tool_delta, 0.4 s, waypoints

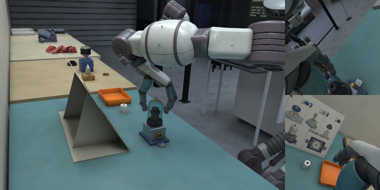R 38 264 1210, 0 100 0, -99 0 -15, 119, tips 21 -14 152, 30 130 154, 6 130 155. L 62 363 877, -1 100 2, -100 -1 3, 57, tips 22 -19 154, 34 -96 155, 9 -96 155. Camera 1293, 1 34 94, 100 -4 0

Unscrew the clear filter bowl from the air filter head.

R501501498500500500500 L501501498501502543493t499499500i500510500m500503499
